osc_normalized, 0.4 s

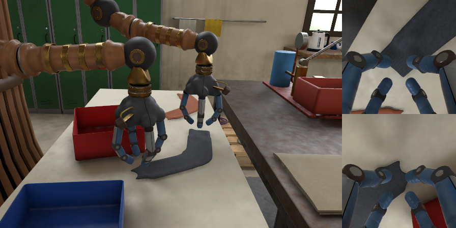R 580 -222 59, 0 1 -100, -59 81 1, 41, tips 0 -31 178, 29 0 178, 0 29 178, -29 0 178. L 738 76 58, 0 0 -100, 3 -100 0, 44, tips 0 32 179, 31 0 179, 0 -31 179, -31 0 179. Camera 740 -857 442, -11 92 -36, 99 13 3

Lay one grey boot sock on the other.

[0.009, -0.001, -0.083, -0.009, -0.004, 0.007, 0.55, 0.000, 0.000, 0.000, 0.000, 0.000, 0.000, 0.000, 0.000, 0.000, 0.000, 0.000, 0.000, 0.001, 0.002, -0.078, 0.000, 0.000, 0.000, 0.54, 0.000, 0.000, 0.000, 0.000, 0.000, 0.000, 0.000, 0.000, 0.000, 0.000, 0.000, 0.000]
